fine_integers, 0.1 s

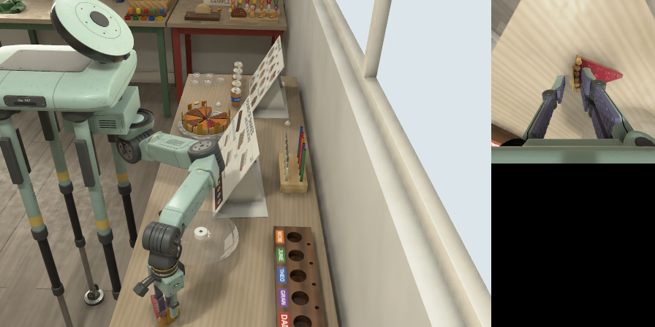R 424 -578 67, 0 0 -100, -70 71 0, 26. Base. Camera 624 -1328 1045, -1 82 -57, 100 3 2
42448,-57815,6732,11887,-29063,-38,2612,0,0,0

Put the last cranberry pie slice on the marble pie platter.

42402,-57794,6098,11890,-29051,-21,2612,-8,4,-1
